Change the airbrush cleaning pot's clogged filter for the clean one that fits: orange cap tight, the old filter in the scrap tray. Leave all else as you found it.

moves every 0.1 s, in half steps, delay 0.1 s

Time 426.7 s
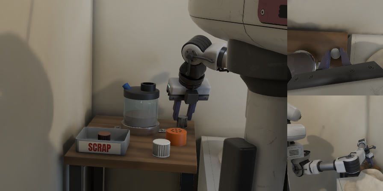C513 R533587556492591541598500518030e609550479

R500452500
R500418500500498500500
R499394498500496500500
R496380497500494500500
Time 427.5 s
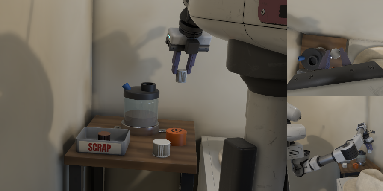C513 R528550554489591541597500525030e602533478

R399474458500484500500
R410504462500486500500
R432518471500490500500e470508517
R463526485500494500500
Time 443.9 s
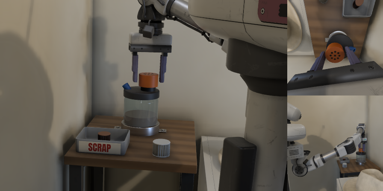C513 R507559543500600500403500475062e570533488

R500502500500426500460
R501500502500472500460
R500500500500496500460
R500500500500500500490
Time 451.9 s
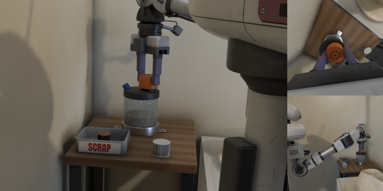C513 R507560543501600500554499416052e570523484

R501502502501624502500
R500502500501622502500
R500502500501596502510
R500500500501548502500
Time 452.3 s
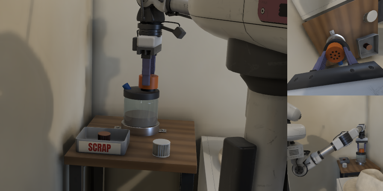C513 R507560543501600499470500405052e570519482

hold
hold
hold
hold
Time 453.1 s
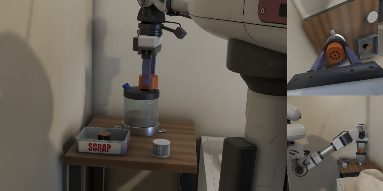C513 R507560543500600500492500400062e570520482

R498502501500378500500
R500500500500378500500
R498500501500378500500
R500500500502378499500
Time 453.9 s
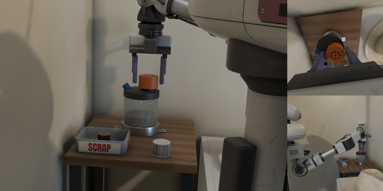C513 R507560543500600500599500513062e571527485

R498500501502378499500
R500500500500378500500
R500500500500378500500
R500500500501378502500
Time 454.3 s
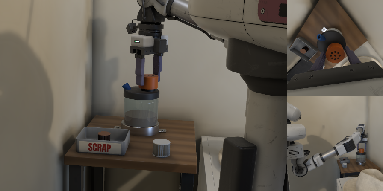C513 R507560543500600500553500585062e571530487

R500500500500378500500
R503500501502378499500
R500500500500406500460
R500500500500452500460
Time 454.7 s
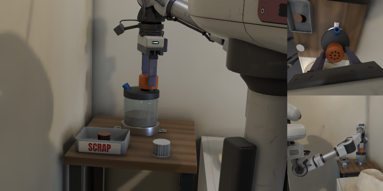C513 R507560543500600500469500595062e571532488

R500502500500486500460
R500500500
R500500500500502500460
R500500500500502500490
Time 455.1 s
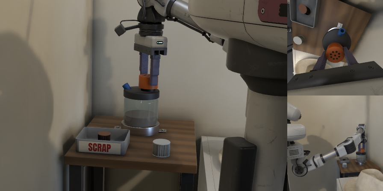C513 R507560543500600500458500591052e571533488

R500500500500528500490
R500500500500574500490
R500500500500608500500
R500500500498620501500
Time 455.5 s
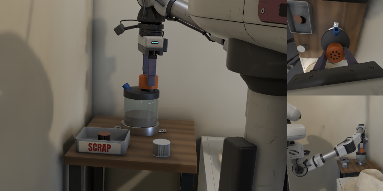C513 R507560543500600500491500600052e571532488

R500502500498620501500
R500502500498620501500
R500502500498622501500
R500502500498622501500
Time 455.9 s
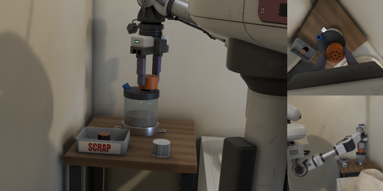C513 R507560543500600500571499570052e571529487

R500502500498622501500e499494498
R500502500498622501500
R498502501499622503500
R498502501499622503500
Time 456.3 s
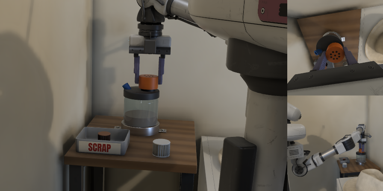C513 R507560543501600500599499489052e571527486

R498502501499620503500
R500502500499620503500
R500502500499622503500
R500502500499622503500
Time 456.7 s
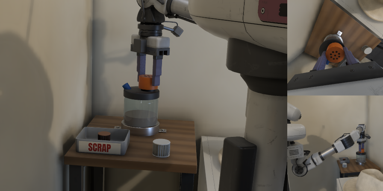C513 R507560543501600500554500416052e571524484

R500502500500608500500
R500500500500586500500
R500500500500570500500
R500500500500566500500
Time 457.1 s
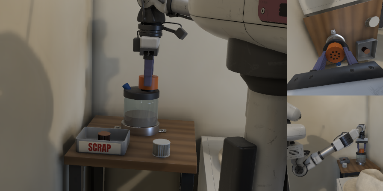C513 R507560543500600500488500401053e571521482

R500500500500556500500
R502500499500532500500
R500500500
hold
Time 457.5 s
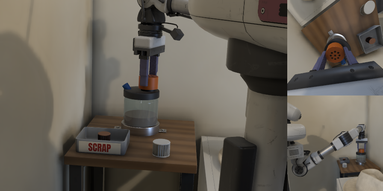C513 R507560543500600501461500408053e571519481

hold
R500500500500504500510
hold
hold
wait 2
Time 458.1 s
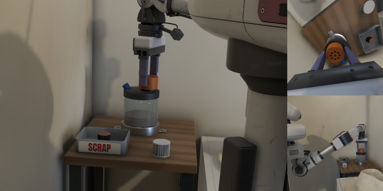C513 R507560543500600500460500408063e571519481

hold
R500488500500502500512
R500466500
R502442495503488501503
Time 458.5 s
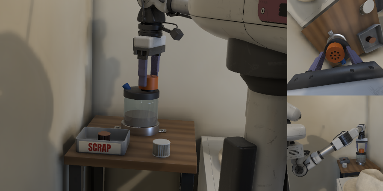C513 R507559543500600500459500409075e570519481

R506424486510464502500e508478485
R510430475517438503504e539488488
R513450467525416501500e567518500
R515470463530406498505e580528501
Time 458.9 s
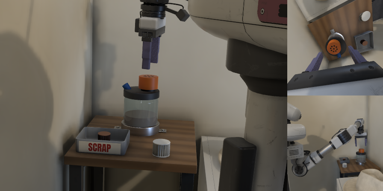C513 R508546540498600507482506402082e573515479

R517478463532402493500e577530498
R516480461530408489503e565530497
R512484465530420488500e555524495
R509490478522444489500
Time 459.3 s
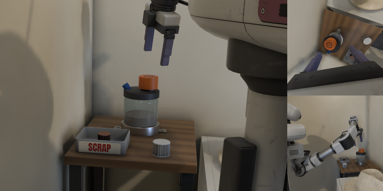C513 R511540532491596525549527417090e589521478

R504496489511472495500
R501500497
hold
hold
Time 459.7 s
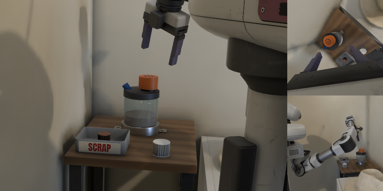C513 R513538529487594532570532436090e594523477

hold
hold
hold
hold
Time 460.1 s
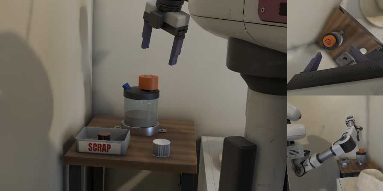C513 R513538529487594532570531435090e594523477

hold
hold
hold
hold
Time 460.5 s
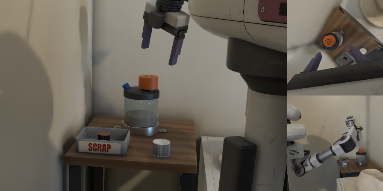C513 R513538529487594532569531435090e594523477

done
